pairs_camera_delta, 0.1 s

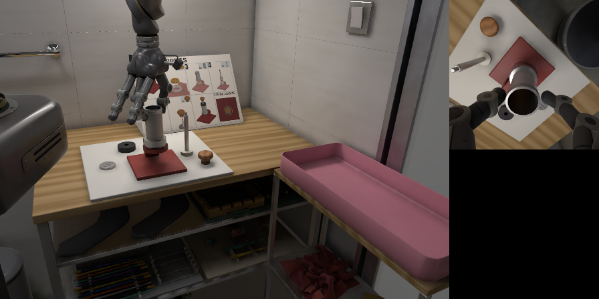R -205 -113 1008, -1 92 40, -46 35 -82, 55, tips 0 -41 176, 30 125 157, 0 38 178, -30 125 157. Base. Camera 497, 2 -92 -40

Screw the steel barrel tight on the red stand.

position x=+0 y=+0 z=+0 rotation rx=+0.0 ry=+0.1 rz=+0.0 grip=-9 thumb thumb_x=+0 thumb_y=+5 thumb_z=+0 index index_x=+0 index_y=+0 index_z=+0 middle middle_x=+0 middle_y=-5 middle_z=+0 ring ring_x=+0 ring_y=+0 ring_z=+0 | base forward=+0 left=+0 turn_left=+0.0
